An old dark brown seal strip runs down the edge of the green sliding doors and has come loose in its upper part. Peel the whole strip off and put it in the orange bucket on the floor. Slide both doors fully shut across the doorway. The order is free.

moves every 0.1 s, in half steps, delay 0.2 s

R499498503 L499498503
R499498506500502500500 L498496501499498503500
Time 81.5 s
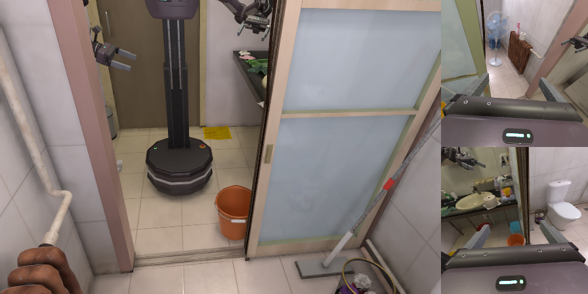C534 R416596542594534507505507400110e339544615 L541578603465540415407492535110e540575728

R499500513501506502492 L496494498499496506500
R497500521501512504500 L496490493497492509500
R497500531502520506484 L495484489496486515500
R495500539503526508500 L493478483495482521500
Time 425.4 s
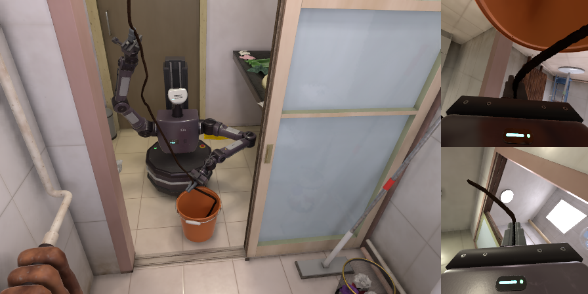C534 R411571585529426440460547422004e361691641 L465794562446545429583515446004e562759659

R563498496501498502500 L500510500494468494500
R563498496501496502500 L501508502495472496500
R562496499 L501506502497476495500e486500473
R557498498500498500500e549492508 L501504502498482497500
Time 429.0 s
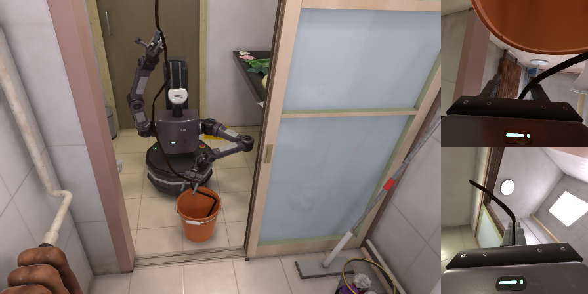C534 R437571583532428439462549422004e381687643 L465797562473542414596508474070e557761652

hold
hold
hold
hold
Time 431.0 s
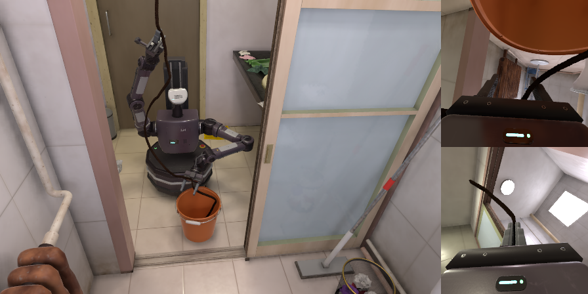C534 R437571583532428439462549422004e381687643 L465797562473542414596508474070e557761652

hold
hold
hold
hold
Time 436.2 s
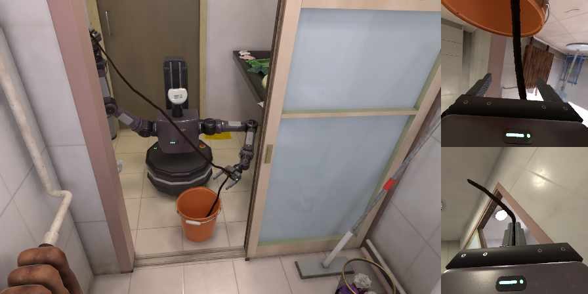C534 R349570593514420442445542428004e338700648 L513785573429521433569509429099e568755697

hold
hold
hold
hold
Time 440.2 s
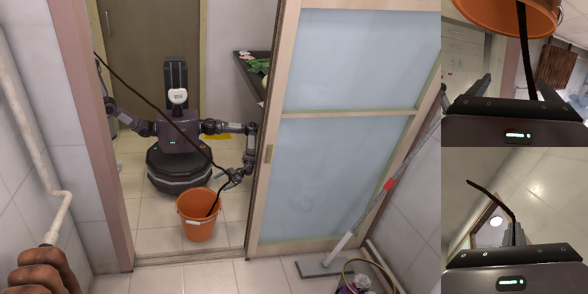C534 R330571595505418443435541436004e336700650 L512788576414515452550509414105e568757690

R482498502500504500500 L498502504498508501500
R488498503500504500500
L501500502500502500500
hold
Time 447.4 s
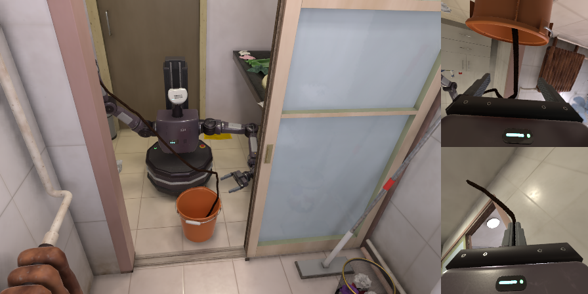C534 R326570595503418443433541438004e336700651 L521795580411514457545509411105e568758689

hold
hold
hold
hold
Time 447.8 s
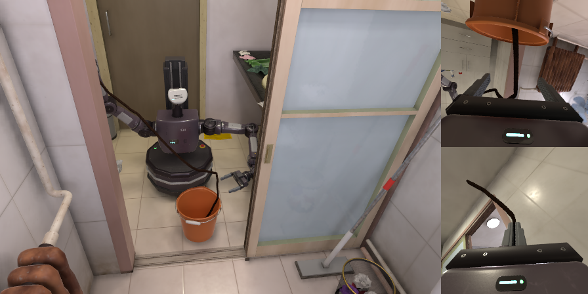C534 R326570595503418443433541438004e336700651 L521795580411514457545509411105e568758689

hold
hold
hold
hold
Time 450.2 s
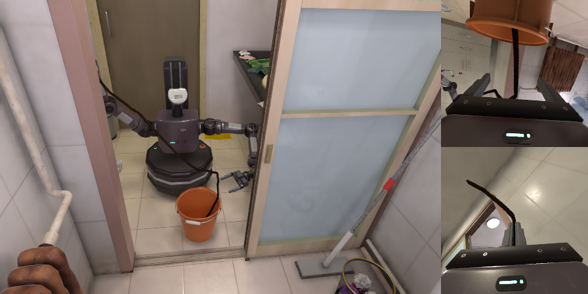C534 R326570595503418443433541438004e336700651 L521795580411514457545509411105e568758689

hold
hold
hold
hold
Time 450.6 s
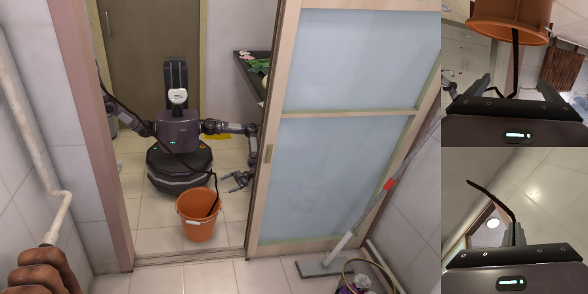C534 R326570595503418443433541438004e336700651 L521795580411514457545509411105e568758689

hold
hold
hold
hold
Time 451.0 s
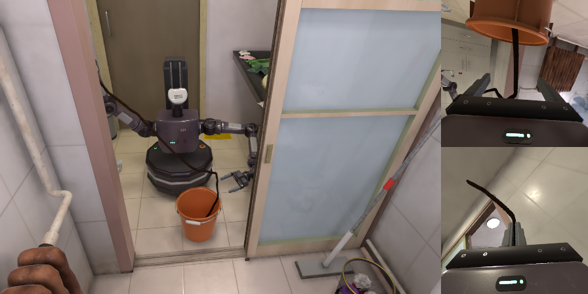C534 R326570595503418443433541438004e336700651 L521795580411514457545509411105e568758689

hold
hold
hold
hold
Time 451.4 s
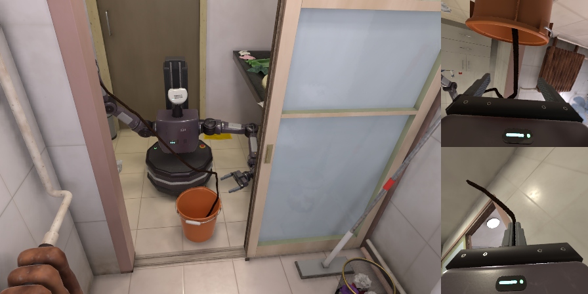C534 R326570595503418443433541438004e336700651 L521795580411514457545509411105e568758689

L502492506497500499500
L502482513495498496495
L505466521494496492500
L509452530492496488491
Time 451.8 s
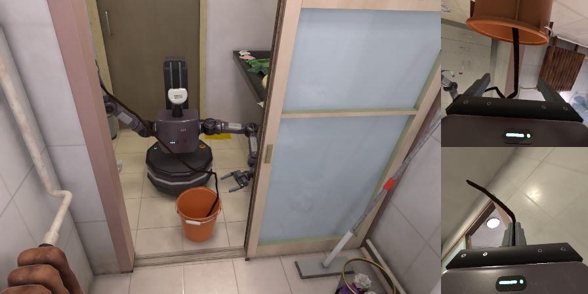C534 R326570595503418443433541438004e336700651 L522793581411515456545507411105e568758691

L511440538488496486500
L510434544486496483487e491490562
L509432545486494483500
L503432544488494482496
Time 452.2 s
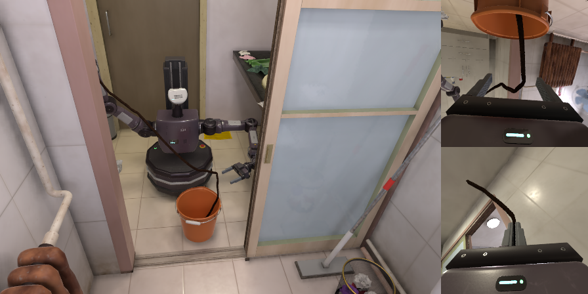C534 R326570595503418443433541438004e337700651 L524781589415520452548495413092e567754704

L491434537488494482500
L476436528489494483497
L460440522490492482500
L450442519492492481496e493506522
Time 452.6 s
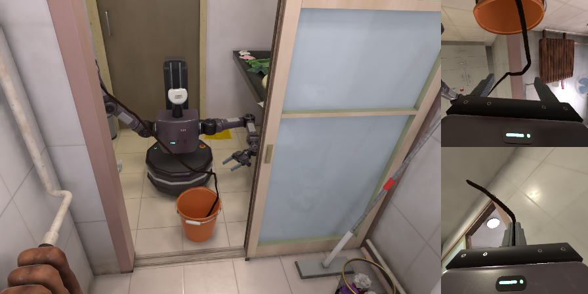C534 R326570595503418443432541438004e337700651 L522766597421526445551480416085e564753716

L445442518492492481500e496510512
L444440516490490482497
L444444516492490484500
L442446515493492483497
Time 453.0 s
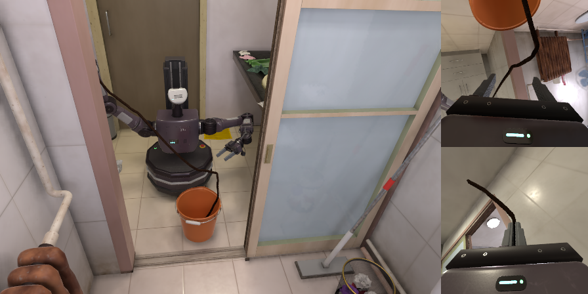C534 R326570595503418443433541438004e336700651 L510754601429533438553467422078e562754720

L438454508493492483500
L433466502493494486500
L426478494495496489500
L422486488496496491497
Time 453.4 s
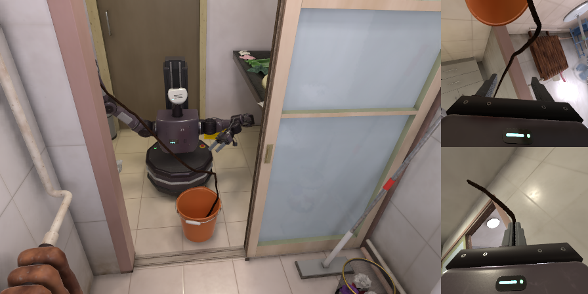C534 R326570595503418443433541438004e336700651 L497744602438538432553457427075e565754714

L419492484496496491500
L419494484497498492500
L428494486497498492500
L439496488497498492500
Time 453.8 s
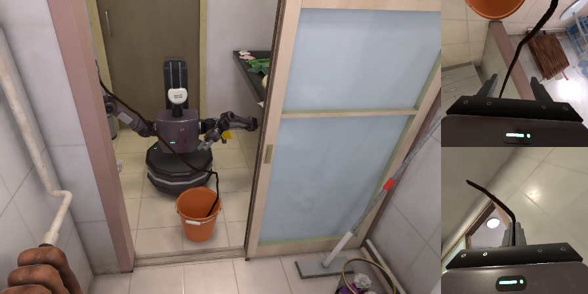C534 R326570595503418443433541438004e336700651 L479742599442541429552451430072e568750692

L457498493498498494500
L473498496
L489498498
hold
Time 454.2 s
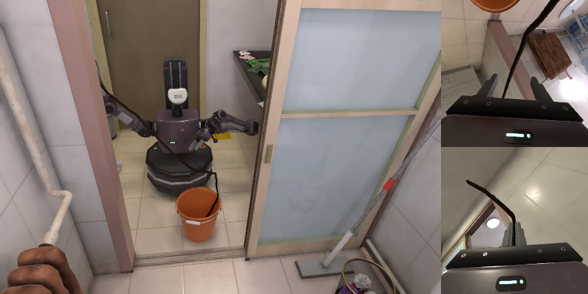C534 R325571595503418443433541438004e336700651 L469742597445542428551448431072e566746675

hold
hold
hold
hold
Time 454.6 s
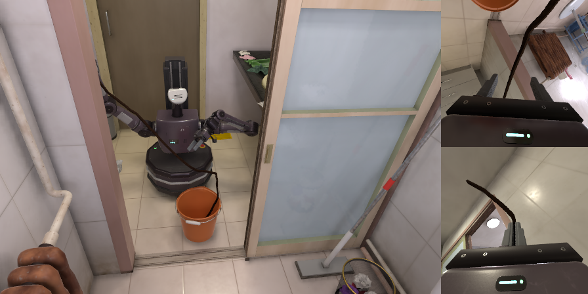C534 R325570595503418443433541438004e336700651 L469742597445542428551448431072e566746674

hold
hold
hold
hold
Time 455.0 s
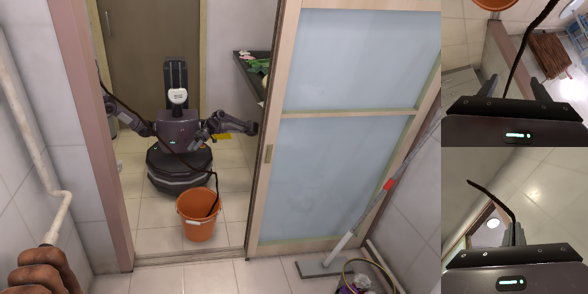C534 R325570595503418443433541438004e336700651 L469742597445542428551448431072e566746675

hold
hold
hold
hold
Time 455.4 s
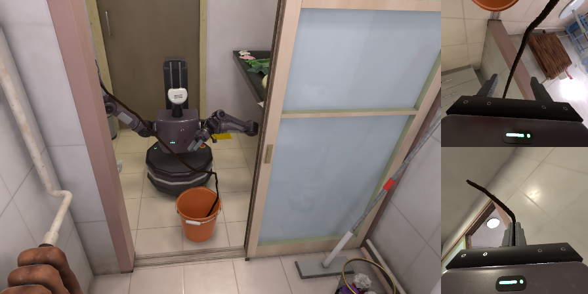C534 R325570595503418443433541438004e336700651 L469742597445542428551448431072e566746675

hold
L493502497498502497495
L486506490496504493483
L479510480493506490500e493492471
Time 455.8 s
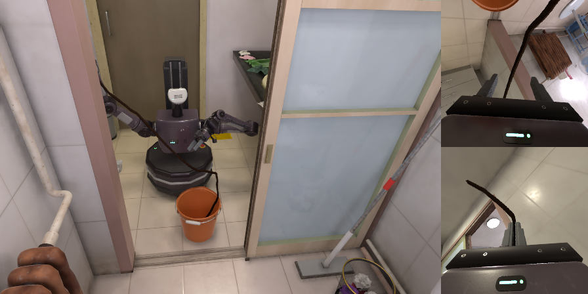C534 R325570595503418443433541438004e336700651 L468742597445542428550447431072e566746674

L471514471488508486470
L462518465486510483500
L459522460488510482462
L461522461490508485500
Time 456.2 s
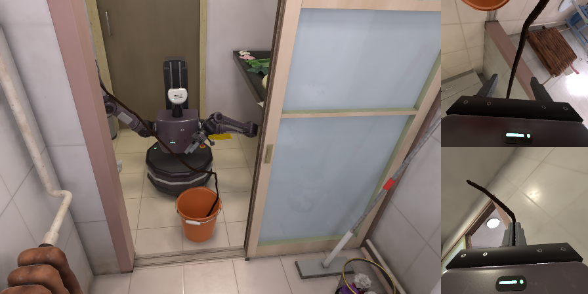C534 R325570595503418443433541438004e336700651 L462745590445542428540438433065e563745664

L466520465492506491481
L475516471
L482512476
L487508485
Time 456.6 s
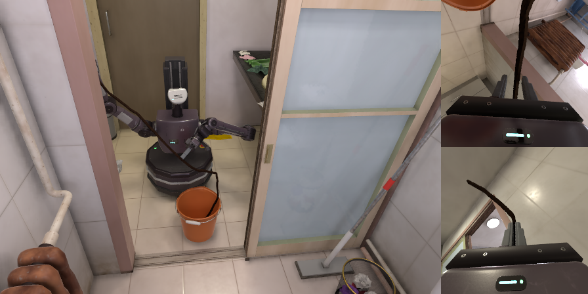C534 R325571595503418443433541438004e336700651 L454750582445543428532431435032e558745654

L494504492
L498500497
hold
hold
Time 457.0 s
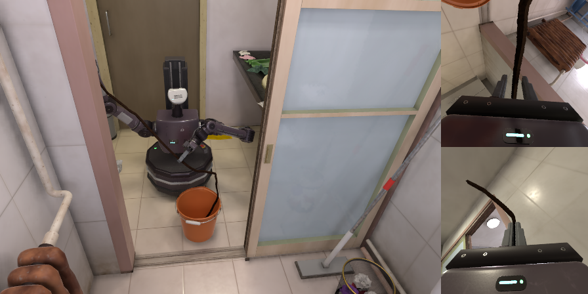C534 R325571595503418443433541438004e336700651 L452751580445542428532431435032e557745651

hold
hold
L501498502500500500469
hold
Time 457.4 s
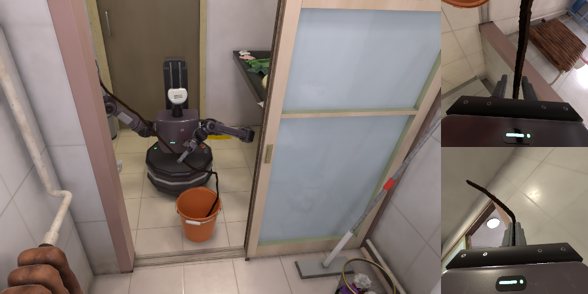C534 R325571595503418443433541438004e336700651 L452751580445542428532431435032e557745651

hold
hold
hold
hold
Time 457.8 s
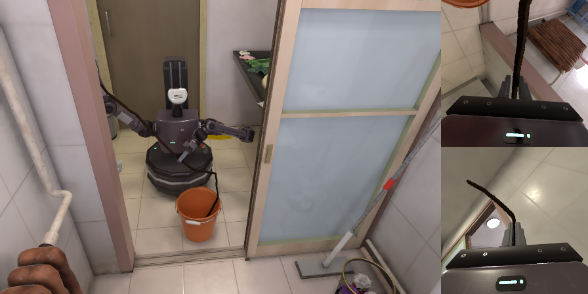C534 R325571595503418443433541438004e336700651 L452751580445543428532431435004e557745651

hold
hold
hold
hold
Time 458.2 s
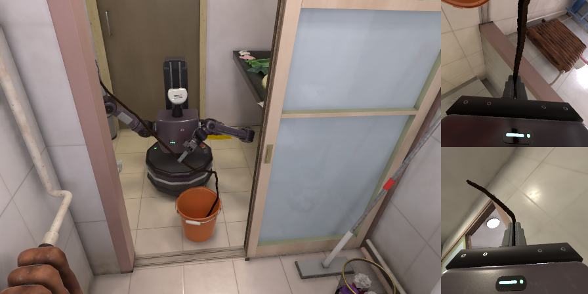C534 R325571595503418443433541438004e336700651 L452751580445543428532431435004e557745651

hold
hold
hold
hold
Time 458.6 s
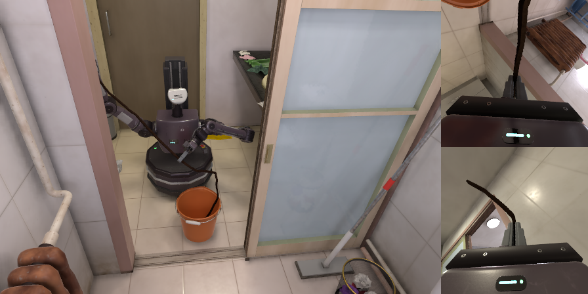C534 R325571595503418443433541438004e336700651 L452751580445543428532431435004e557745651

hold
hold
hold
hold
